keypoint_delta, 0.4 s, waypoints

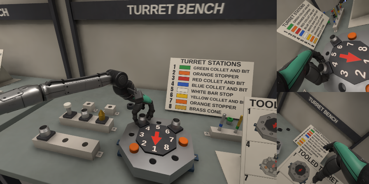R 396 135 283, -1 91 42, -1 -42 91, 96, tips 15 -12 123, 21 106 124, 4 106 125, -13 107 122, -28 104 102. L 20 349 451, -2 100 -1, -82 -2 -58, 43, tips 15 -17 124, 24 -75 125, 6 -76 125, -10 -41 59, -22 -40 53. Base. Head -1 15. Camera 440, 0 45 89, 100 0 0

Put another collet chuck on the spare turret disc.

R500500500 L500498499497500498504500503t500501500i500498500m500498500r500501507l500500505 B500500500
